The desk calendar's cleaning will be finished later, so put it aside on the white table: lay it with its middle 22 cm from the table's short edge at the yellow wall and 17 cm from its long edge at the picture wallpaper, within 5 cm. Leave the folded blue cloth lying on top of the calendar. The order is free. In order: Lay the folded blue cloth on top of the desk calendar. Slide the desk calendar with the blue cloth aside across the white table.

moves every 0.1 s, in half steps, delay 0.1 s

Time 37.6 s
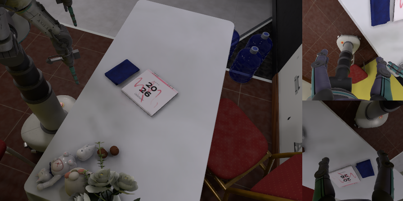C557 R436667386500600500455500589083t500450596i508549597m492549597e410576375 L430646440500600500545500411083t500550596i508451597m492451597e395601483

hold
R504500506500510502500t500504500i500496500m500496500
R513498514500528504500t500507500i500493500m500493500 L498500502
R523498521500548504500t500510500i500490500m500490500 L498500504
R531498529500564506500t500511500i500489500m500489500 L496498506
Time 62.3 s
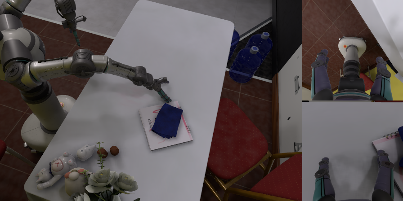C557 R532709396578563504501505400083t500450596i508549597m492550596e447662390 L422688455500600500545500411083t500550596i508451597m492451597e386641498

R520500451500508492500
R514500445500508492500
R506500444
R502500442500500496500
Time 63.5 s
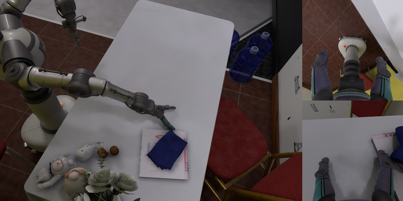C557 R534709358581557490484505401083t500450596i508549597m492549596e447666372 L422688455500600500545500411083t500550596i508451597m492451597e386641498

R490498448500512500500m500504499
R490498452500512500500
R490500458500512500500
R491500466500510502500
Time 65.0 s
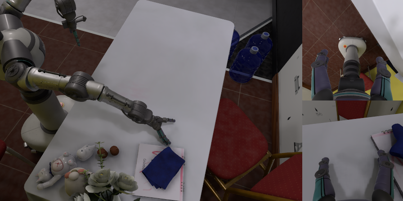C557 R531707349578560482475505403083t500450596i508549597m492551596e446662369 L422688455500600500545500411083t500550596i508451597m492451597e386641498

R468460553500488512500m500498501
R456458556499488514500
R450456558499488514500
R450456558501488514500
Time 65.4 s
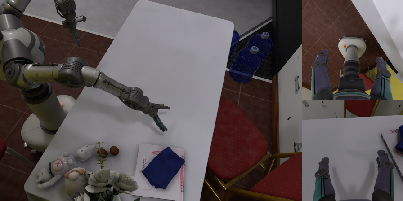C557 R522697362573568489484502401083t500450596i508549597m492549597e441644375 L422688455500600500545500411083t500550596i508451597m492451597e386641498

R450456556501486514500
R450458556501486514500
R450458558501486514500e461452518
R452458556499488514500e461458516
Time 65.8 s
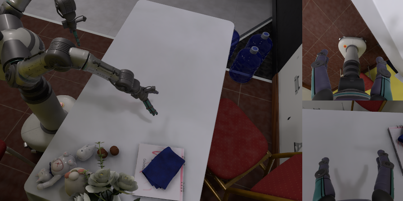C557 R511688375566575497494501400083t500450596i508549597m492549597e432632379 L422688455500600500545500411083t500550596i508451597m492451597e386641498

R458462548499490514500e465466515
R466470539500490512500e473474515
R475480529500492508500e480482511
R483486521500496504500
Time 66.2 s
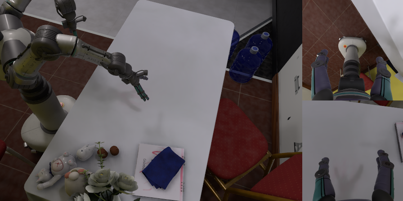C557 R503681384560580501501500400083t500450596i508549597m492549597e426626382 L422688455500600500545500411083t500550596i508451597m492451597e386641498

R492492510500498502500
hold
R500500500
hold
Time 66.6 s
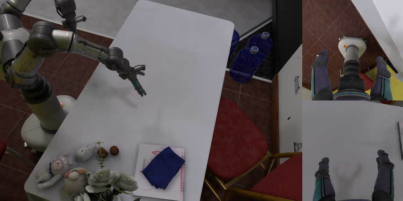C557 R502680385559581501502500400083t500450596i508549597m492549597e425625383 L422688455500600500545500411083t500550596i508451597m492451597e386641498

hold
hold
hold
hold
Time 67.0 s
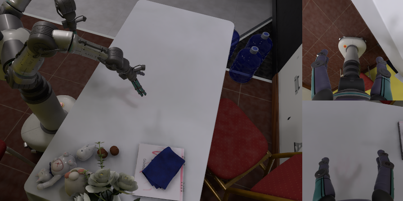C557 R502680385559581501502500400083t500450596i508549597m492549597e425625383 L422688455500600500545500411083t500550596i508451597m492451597e386641498

hold
hold
hold
hold
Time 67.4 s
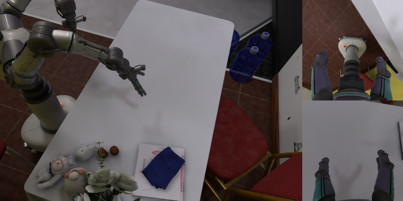C557 R502680385559581501502500400083t500450596i508549597m492549597e425625383 L422688455500600500545500411083t500550596i508451597m492451597e386641498

done
